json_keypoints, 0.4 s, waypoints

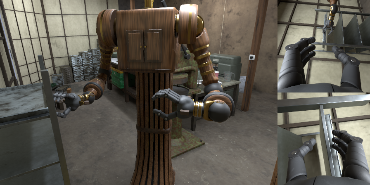R 465 -345 1103, 98 -12 17, -17 2 99, 45, tips 0 -32 145, 23 31 146, 0 31 147, -23 31 146. L 419 120 1138, -7 -100 2, 0 -2 -100, 46, tips 0 32 145, 23 -31 147, 0 -31 146, -23 -31 146. Camera 1093 246 1426, -91 -27 -33, -28 96 -3
{"right": {"points": [347.4, -330.1, 1082.4, 470.2, -345.2, 1070.3, 459.3, -343.9, 1134.8], "thumb": [0.0, -32.3, 144.9], "index": [23.0, 31.2, 146.3], "middle": [0.0, 30.9, 146.6], "ring": [-23.0, 31.3, 146.4]}, "left": {"points": [427.6, 239.3, 1135.9, 419.2, 119.1, 1105.1, 419.0, 120.2, 1170.7], "thumb": [0.0, 32.3, 144.8], "index": [23.0, -31.0, 146.8], "middle": [0.0, -31.0, 146.5], "ring": [-23.0, -31.3, 146.4]}}

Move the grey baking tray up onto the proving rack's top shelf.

{"right": {"points": [351.1, -334.8, 1082.6, 473.8, -350.2, 1070.7, 463.2, -349.0, 1134.4], "thumb": [0.0, -32.0, 144.1], "index": [23.0, 31.2, 146.0], "middle": [0.0, 31.0, 146.4], "ring": [-23.0, 31.4, 146.4]}, "left": {"points": [427.4, 239.2, 1135.8, 419.0, 119.0, 1104.9, 418.8, 120.1, 1170.7], "thumb": [0.0, 32.5, 144.6], "index": [23.0, -30.2, 146.4], "middle": [0.0, -31.2, 146.4], "ring": [-23.0, -31.4, 146.3]}}
